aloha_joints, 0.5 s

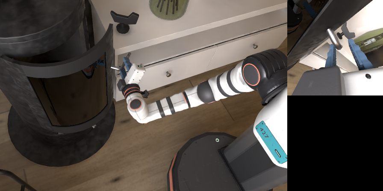R joints 1 21 68 -61 -85 42, 333 -521 637, -10 -98 -15, -41 -9 91, 37. Torso joints 553. Camera 589 57 1530, -28 -42 -87, -91 40 10
[0.019, 0.366, 1.188, -1.057, -1.486, 0.736, 0.39, 0.553]

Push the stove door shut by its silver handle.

[0.004, 0.399, 1.206, -1.021, -1.482, 0.729, 0.00, 0.553]
